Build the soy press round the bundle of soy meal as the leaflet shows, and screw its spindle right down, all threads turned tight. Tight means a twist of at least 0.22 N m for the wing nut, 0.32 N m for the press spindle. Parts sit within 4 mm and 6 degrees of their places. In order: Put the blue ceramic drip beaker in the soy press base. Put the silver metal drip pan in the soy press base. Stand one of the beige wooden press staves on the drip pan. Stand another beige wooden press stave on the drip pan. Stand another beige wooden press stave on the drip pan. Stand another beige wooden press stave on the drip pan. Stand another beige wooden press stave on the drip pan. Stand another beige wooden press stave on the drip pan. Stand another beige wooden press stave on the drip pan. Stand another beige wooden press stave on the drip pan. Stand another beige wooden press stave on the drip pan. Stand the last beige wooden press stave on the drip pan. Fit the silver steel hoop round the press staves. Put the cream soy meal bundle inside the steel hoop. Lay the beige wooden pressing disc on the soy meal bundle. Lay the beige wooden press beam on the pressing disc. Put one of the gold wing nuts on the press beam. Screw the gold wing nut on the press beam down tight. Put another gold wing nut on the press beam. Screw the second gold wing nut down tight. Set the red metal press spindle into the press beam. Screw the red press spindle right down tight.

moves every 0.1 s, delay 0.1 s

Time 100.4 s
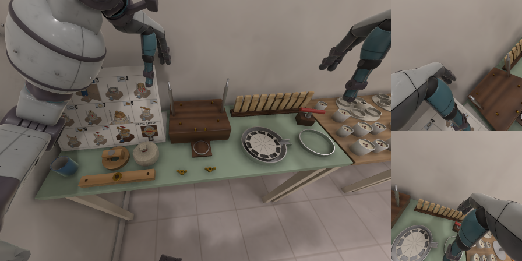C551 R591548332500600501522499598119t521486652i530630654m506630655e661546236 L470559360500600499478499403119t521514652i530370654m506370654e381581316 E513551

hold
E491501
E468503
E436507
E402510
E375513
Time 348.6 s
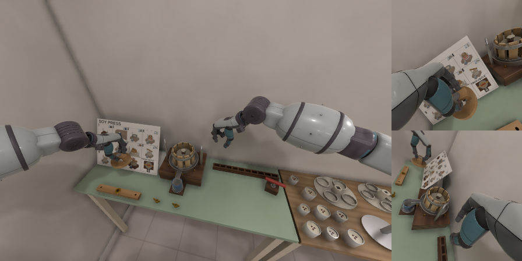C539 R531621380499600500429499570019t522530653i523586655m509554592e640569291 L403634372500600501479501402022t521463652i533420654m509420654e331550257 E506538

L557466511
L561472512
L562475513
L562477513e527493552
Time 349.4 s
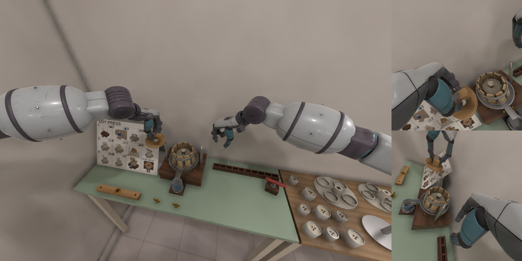C539 R531621380500600500429500570019t522530653i523586655m509554592e640569290 L453609381500600500479500402022t521463652i533420654m509420654e349545294 E506538

L562491512e543496547
L557503511e542501541
L537519507e529508526
L514535502e513515511
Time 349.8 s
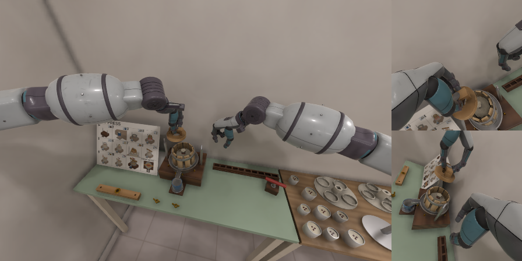C539 R531621380500600500429499570019t522530653i523586655m509554592e640568290 L478605386500600500479500402022t521463652i533420654m509420654e366543314 E506538

L500544500e503521502
L497541500t503480494e501520500
L498534500e501516499
L500528499e501513500
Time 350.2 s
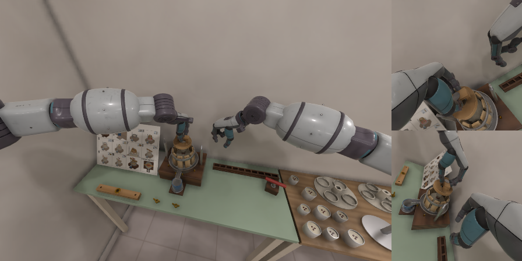C539 R531621380499600501429499570019t522530653i523586655m509554592e640568290 L483621387500600500479500402022t521463652i533420654m509420654e370550317 E506538

L501514500
L500505499
hold
hold
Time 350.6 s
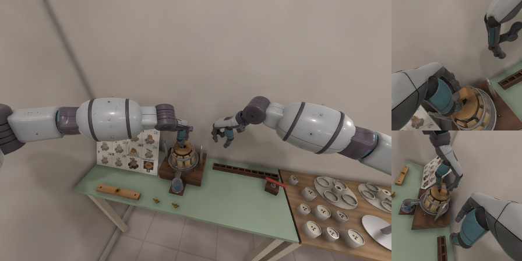C539 R531621380499600500429499570019t522530653i523586655m509554592e640568290 L482629387500600500479500402022t522463652i533420654m509421654e370554317 E506538

hold
hold
hold
L500501500501500499500
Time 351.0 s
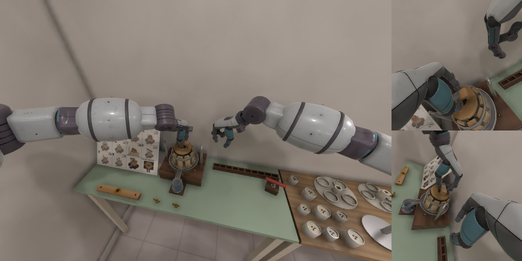C539 R531621380499600500429499570019t522530653i523586655m509554592e640569290 L482629387500600501479501402022t522463652i533420654m509421654e370554317 E506538

L498503499502500498500
L497504498502500498500
L499505499
L500505500
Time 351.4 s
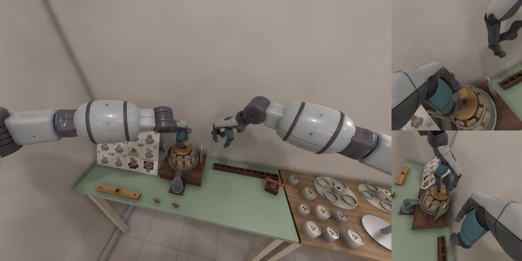C539 R531621380499600500429499570019t522530653i523586655m509554592e640569290 L482630387502600502479503402022t522463652i533420654m509421654e369555316 E506538

L501506501
L500506501
L500506500
L500505499
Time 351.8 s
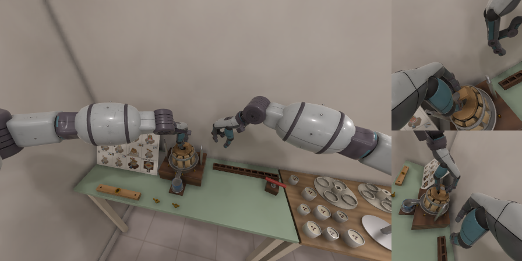C539 R531621380499600500429499570019t522530653i523586655m509554592e640569290 L482632387502600503479503402022t522463652i533420654m509421654e369557316 E506538

L500505499
L500505500
L500505500
L500505500
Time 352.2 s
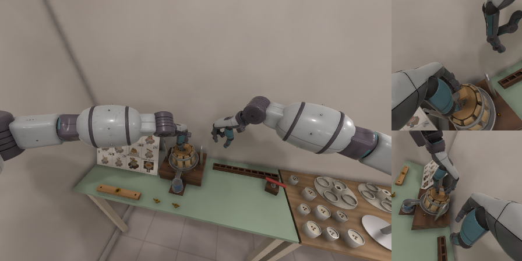C539 R531621380499600500429499570019t522530653i523586655m509554592e640569290 L482635387502600503479503402022t522463652i533420654m509421654e369558316 E506538

L500505500
L500505500
L500506500
L500506500
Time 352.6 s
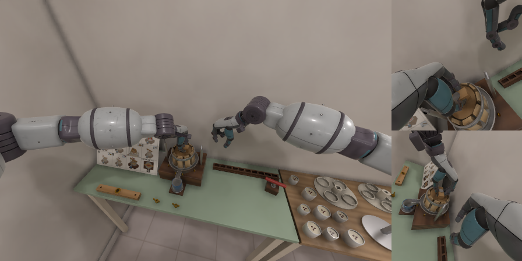C539 R531621380499600500429499570019t522530653i523586655m509554592e640569290 L482637387502600503479503402022t522463652i533420654m509421654e369559316 E506538

L500505500
L500503500
hold
L500502500
